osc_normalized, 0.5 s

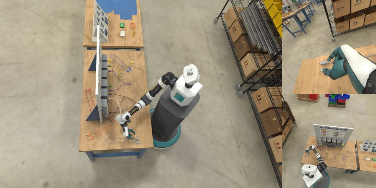R 523 -120 84, -38 69 -62, 91 40 -11, 15, tips 15 26 124, 15 68 125, 7 43 74, -10 40 66, -22 39 60. Base. Camera 1015 87 1968, -42 -21 -88, -63 76 12

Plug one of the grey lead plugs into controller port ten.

[0.133, 0.186, -0.222, -0.073, -0.217, 0.373, 0.69, 0.000, 0.000, 0.000, 0.000, 0.000, 0.000, 0.000, 0.000, 0.000, 0.000, 0.000, 0.000, 0.000, 0.000, 0.000, 0.000, 0.000, 0.000]
